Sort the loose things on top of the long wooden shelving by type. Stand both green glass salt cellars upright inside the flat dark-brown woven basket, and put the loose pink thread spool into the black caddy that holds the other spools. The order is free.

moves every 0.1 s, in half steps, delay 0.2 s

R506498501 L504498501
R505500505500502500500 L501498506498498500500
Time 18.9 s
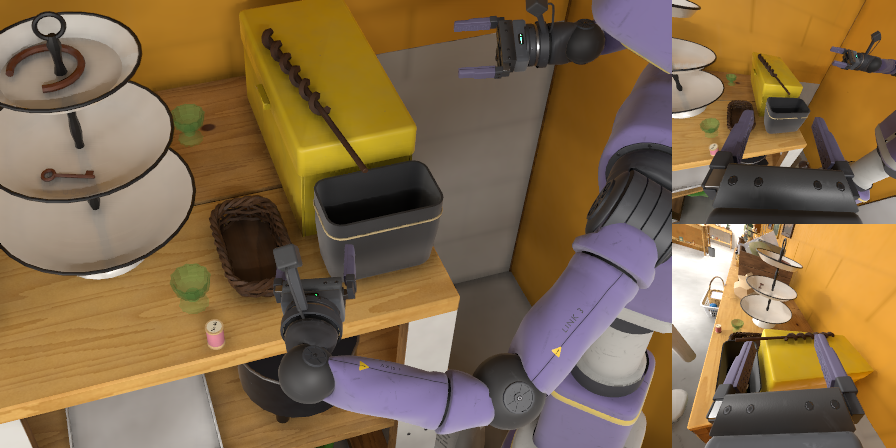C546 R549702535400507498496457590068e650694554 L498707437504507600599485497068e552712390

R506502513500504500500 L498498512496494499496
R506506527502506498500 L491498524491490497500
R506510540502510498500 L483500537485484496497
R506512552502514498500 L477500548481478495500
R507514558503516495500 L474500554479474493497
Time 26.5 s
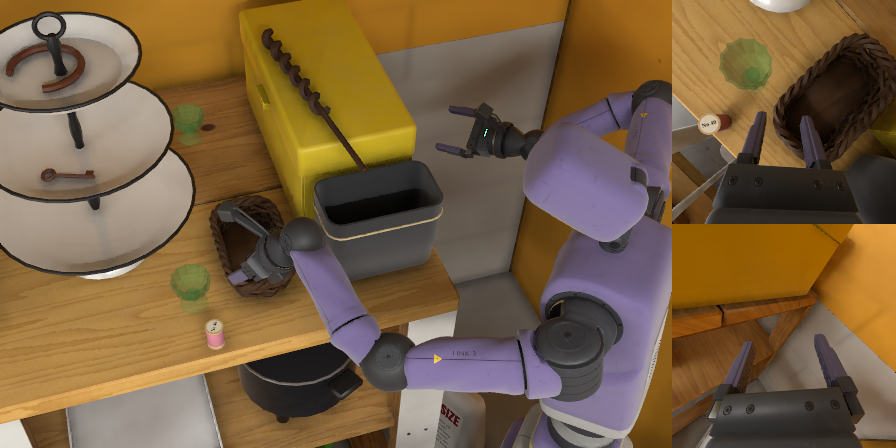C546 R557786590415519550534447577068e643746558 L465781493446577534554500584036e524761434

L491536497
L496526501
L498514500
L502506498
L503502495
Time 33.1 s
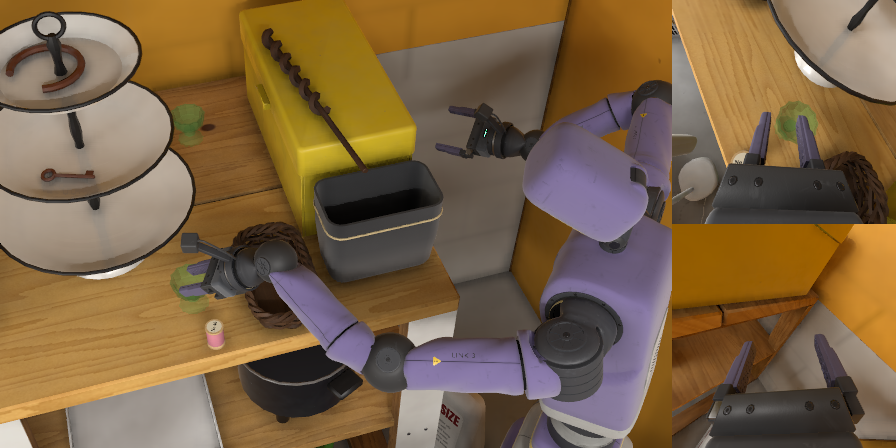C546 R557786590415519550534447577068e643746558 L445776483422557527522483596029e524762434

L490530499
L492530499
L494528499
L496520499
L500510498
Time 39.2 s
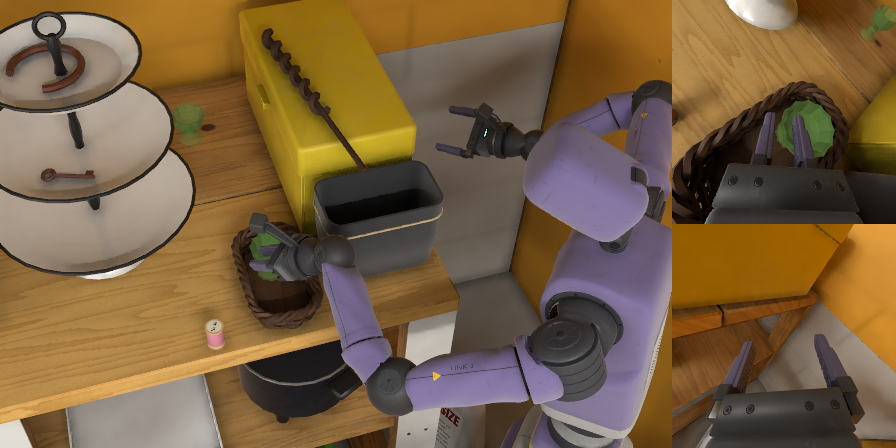C546 R557786590415519550534447577068e643746558 L471785503432557547546482587023e526772431

hold
L505484493
L508470489498500500503
L507458477496498499500
L503454465493496493510
L488468447488494488500
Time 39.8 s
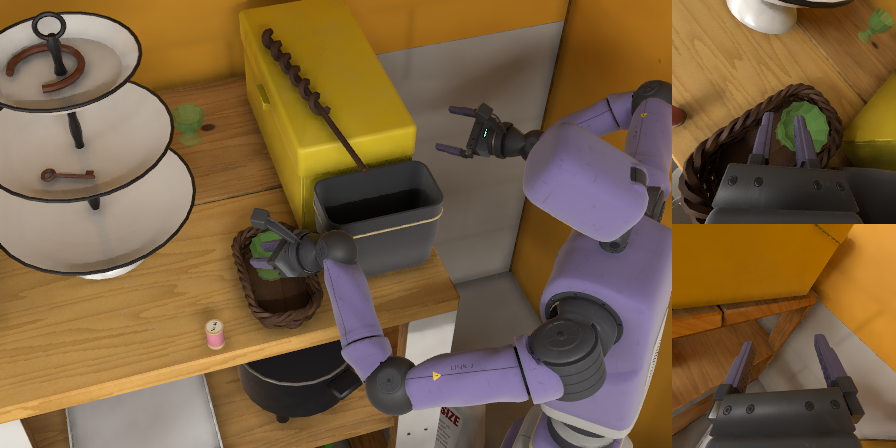C546 R557786590415519550534447577068e643746558 L472780502432557546545483588023e526770430

L474488431483490482509
L462506419479488479500
L455516414476486477507
L458518419478486477500
L463518429481488479503
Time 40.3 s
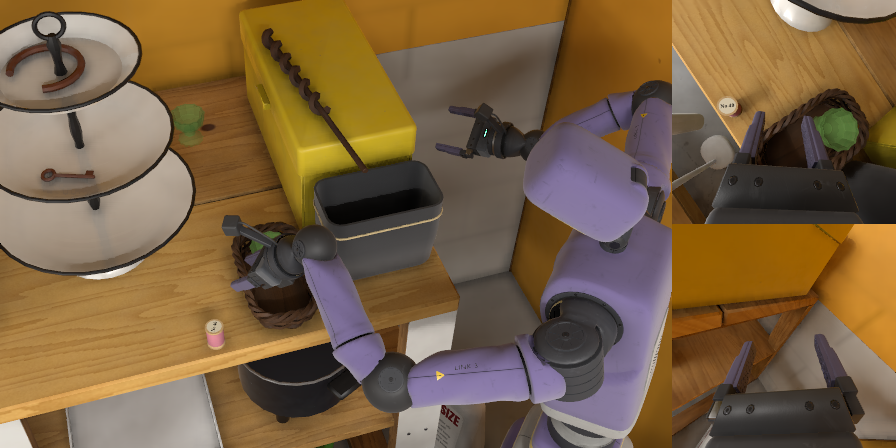C546 R557786590415519550534447577068e643746558 L464777482440575528534492594049e524761427

L474514445484492486500
L486508464489494492500
L495502482
hold
hold
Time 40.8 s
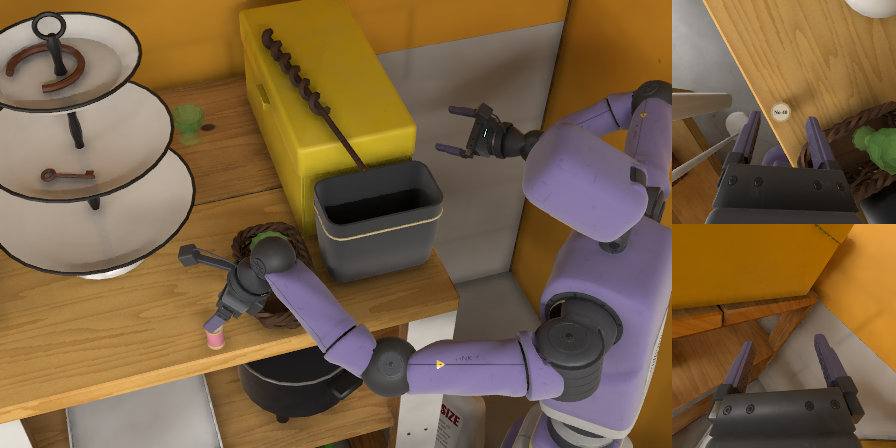C546 R557786590415519550534447577068e643746558 L457780470449585515527500596052e524757429

L501508496
L499518496500500500496
L496528499
L494536499500500500494
L496538499
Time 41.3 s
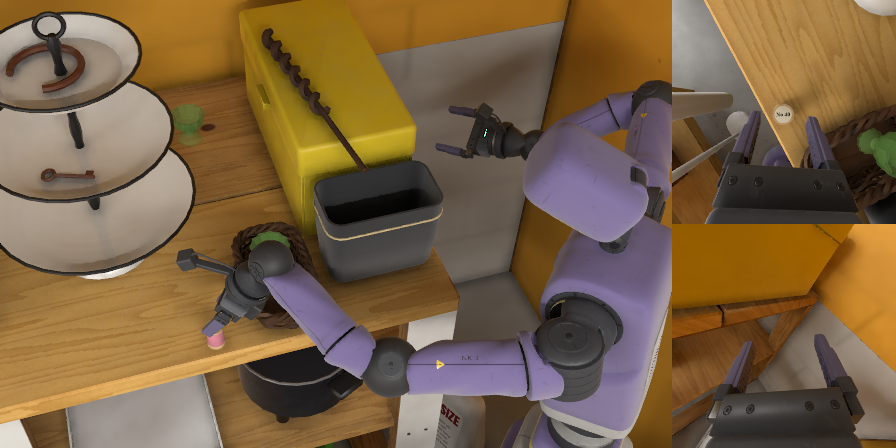C546 R557786590415519550534447577068e643746558 L456783470449585514527500596052e524758429

L498532498
L498522498
L500514498
hold
hold
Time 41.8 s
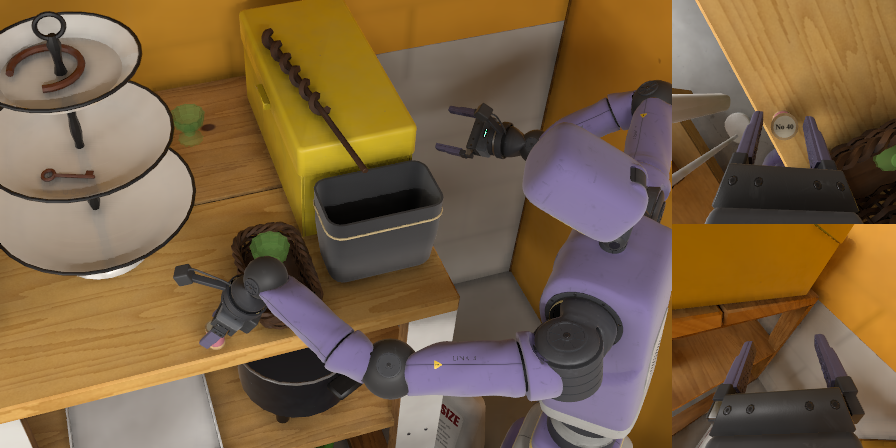C546 R557786590415519550534447577068e643746558 L454792470449585514527500596046e524761431

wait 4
L506498497
hold
hold
L504500497500500500460
L504500497500500500460
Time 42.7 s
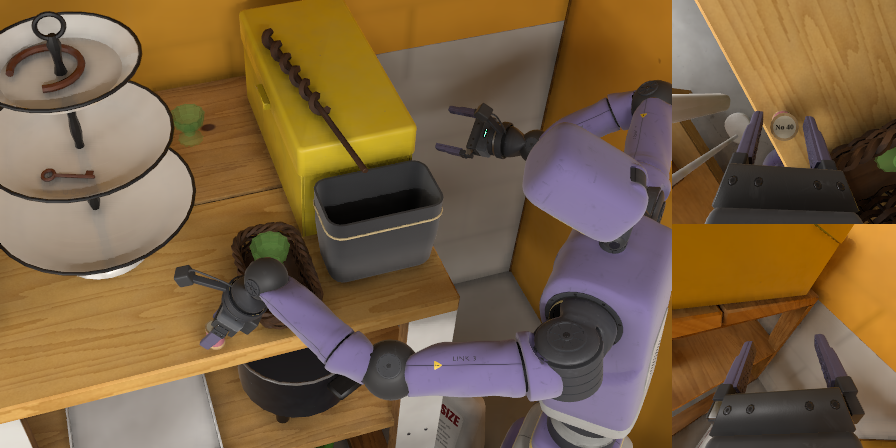C546 R557786590415519550534447577068e643746558 L454792470449585514527500596046e524762431

L504498497500500500460
L504498497502500500471
hold
hold
L506486497
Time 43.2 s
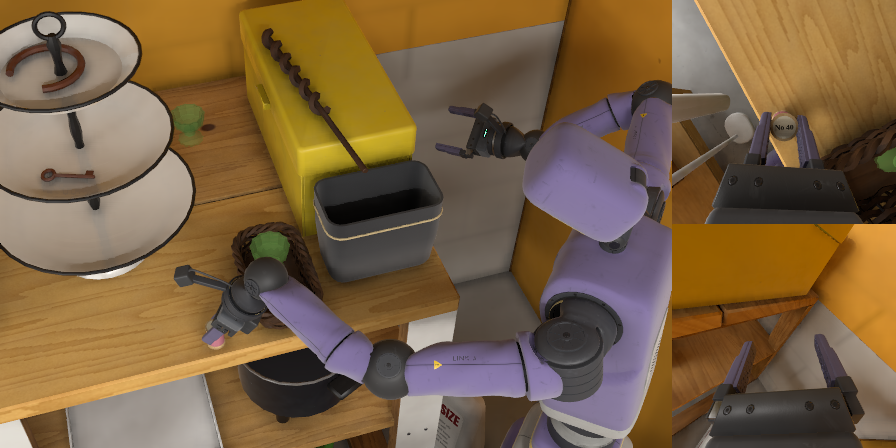C546 R557786590415519550534447577068e643746558 L454792471449585514527500596028e524762431

L510470497500498500500
L520450501500494500500
L533434505500490500500
L544430508500486500500
L546436509500484500500
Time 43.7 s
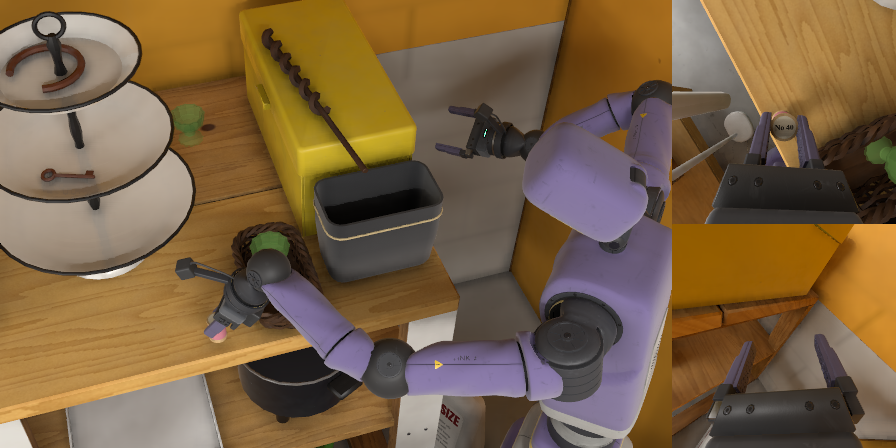C546 R556786590415519550534447577068e643746558 L457784471448585513524500597028e524758430

L538454509500488498500
L527472504500492498500
L514486500
hold
hold
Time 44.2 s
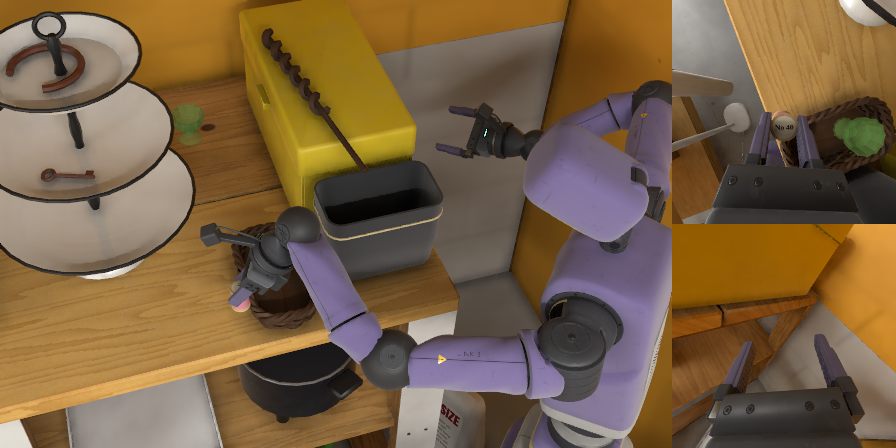C546 R557786590415519550534447577068e643746558 L466771474447585507513500599028e524754430

hold
L504498497
R506492497502500502500 L504492497
R506478497e506498499 L504480497e503478504
R503462495e508486499 L503464495e505458503
R503450495e508474499 L503450495e507446505
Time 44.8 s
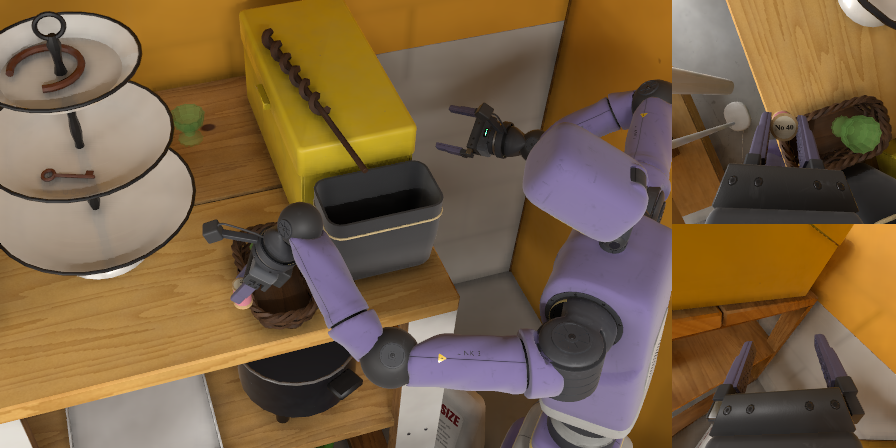C546 R557784590415518550534446577068e644745557 L466769474447585507513500599028e524752430

R506448497e506470499 L501448496e505448509
R506456497e506476499 L502458498e505456509
R504462497e504478501 L502464498e505458507
R504462497e504480501 L502462498e505456505
R504466497e504486501 L501468496e505458505
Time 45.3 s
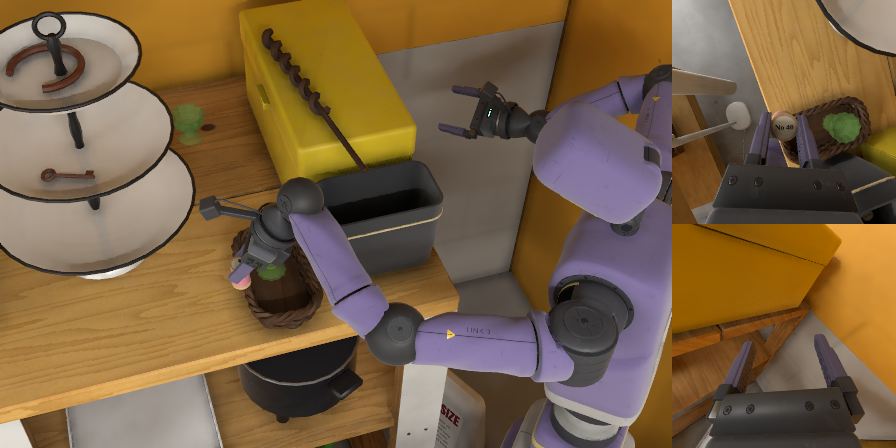C546 R557773590415518550534446577068e645737557 L467757474447585507513500599028e525741430

Re502498502 Le503476504
hold
hold
hold
R505496495500500500500
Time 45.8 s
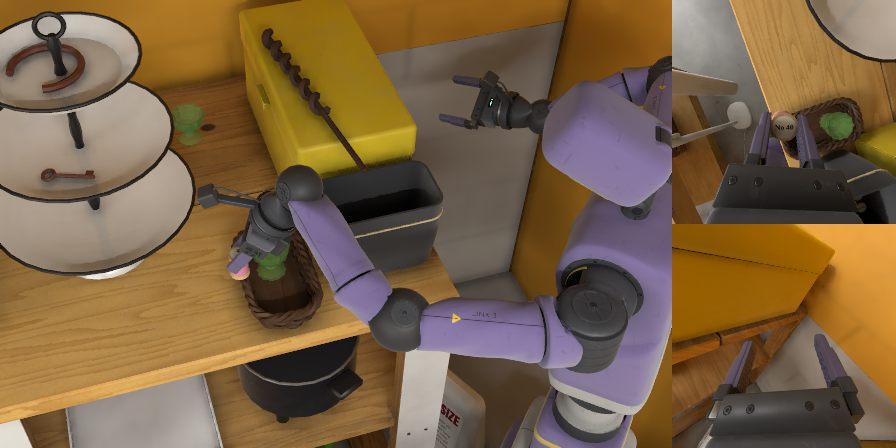C546 R557768590415518550534446577068e646733557 L466753474447585507513500599028e526733430

R505496495
L512496500502496500500
L525496504502492498500
L548494513503488495500
L572492520507482493500
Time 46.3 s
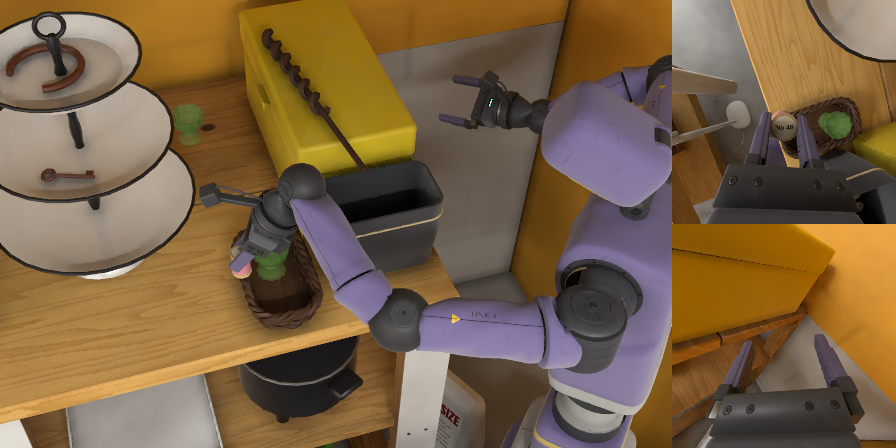C546 R556768590415518550534446577068e646732557 L468752474447585506511499599028e526733430

L589490525509474491500
L599490530510472488500e500484516
Re500506500 L604488533510470488500e502466516
L604488531510470488500e506458523
L602490531510470486500e508456527
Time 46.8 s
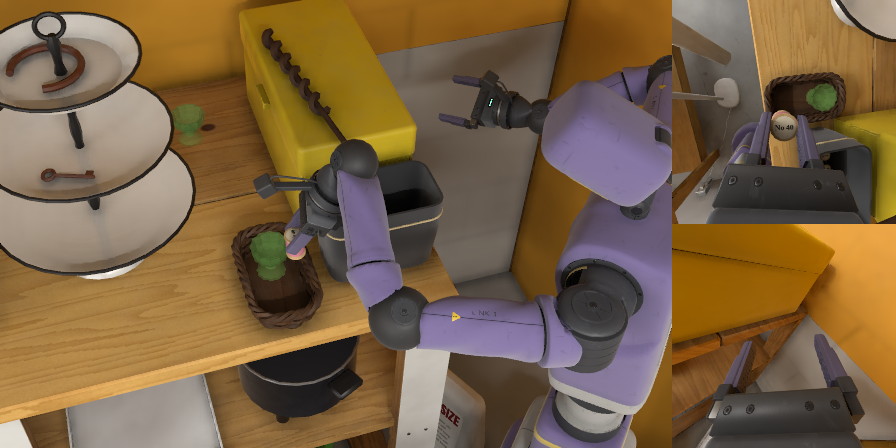C546 R557768590415518550534446577068e646732557 L493749483453588502487491599028e526730431

L602490533510470486500e511456535
L596490536510468486500e516452542
L587492542512468486500e521452545
L572496550512468488500e526456553
L556500560512466488500e531462562
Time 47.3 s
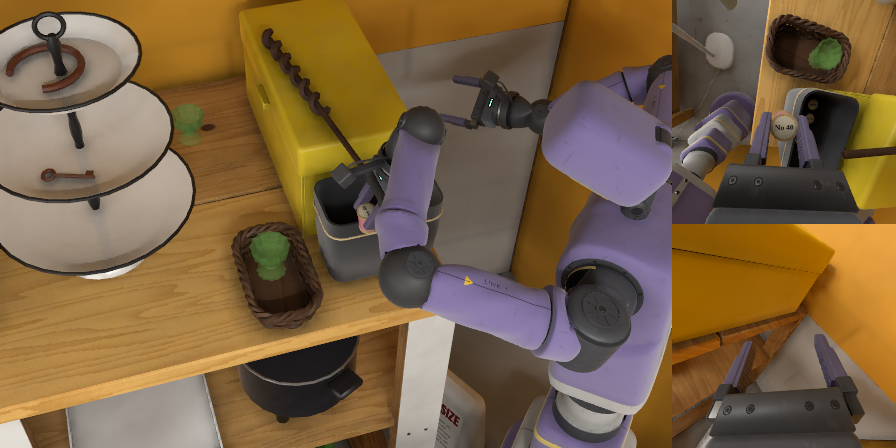C546 R557768590415518550534446577068e646732557 L517747492461592499460485590028e528720438

L533502570512468488500e535474570
L511506573511472490500e537486571
L497506559509478493500e529502560
L492504540508486497500
L495502519506494499500
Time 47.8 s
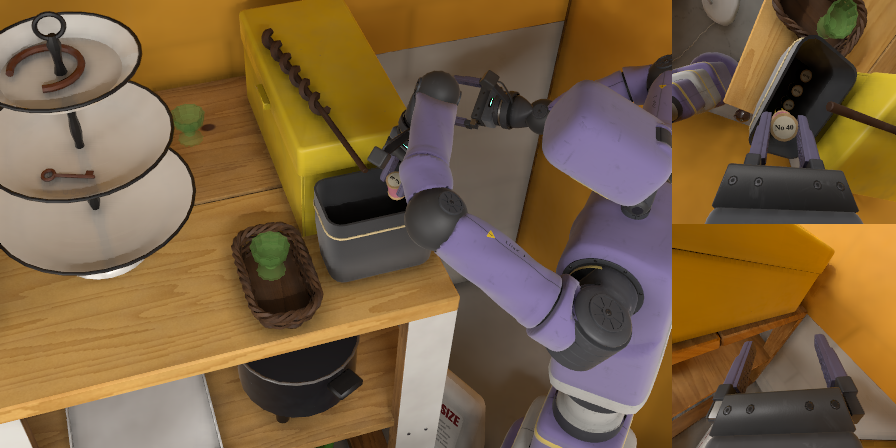C546 R557768590415518550534446577068e646732557 L526748511472596497435483574028e537711454

L499500504
hold
hold
hold
hold
hold
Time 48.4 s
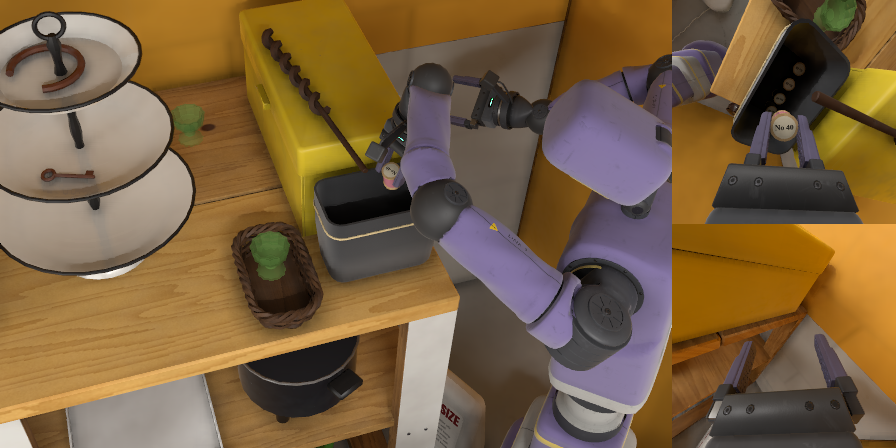C546 R557768590415518550534446577068e646732557 L525749515473596499431481570028e539712459

L499500494
hold
hold
hold
L506504497500498500500
L508512499502498498500
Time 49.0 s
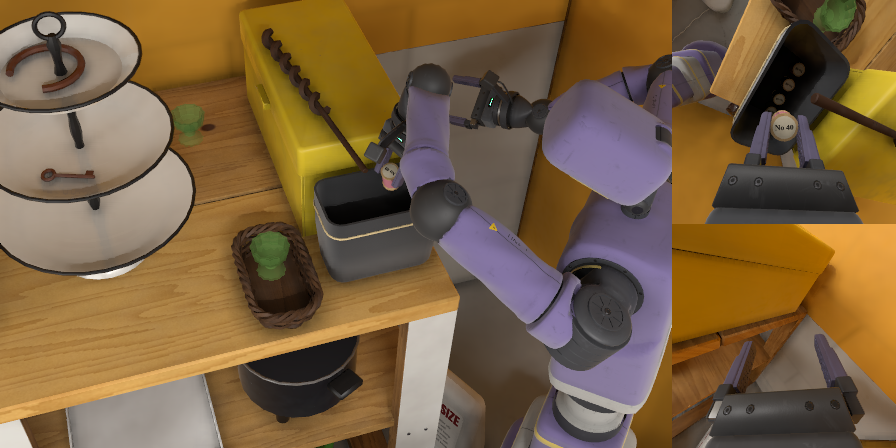C546 R557768590415518550534446577068e646732557 L525749515473596499431481570028e539712459

L512524500504498497500
L514534500504498497500
L512542500500498498500
L510548501495500497500
L506550497490504498500
